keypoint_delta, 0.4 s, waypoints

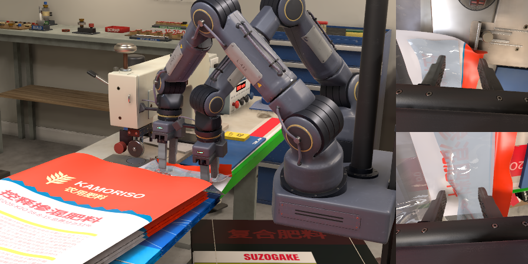R 45 567 1534, 7 98 16, 39 -18 90, 52. L -73 556 1635, -3 100 -6, 39 7 92, 53. Base. Camera 586, 1 28 96, 100 -2 0

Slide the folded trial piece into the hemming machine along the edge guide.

R491502476518503542518472542 L500503501502500502499499494 B500500500
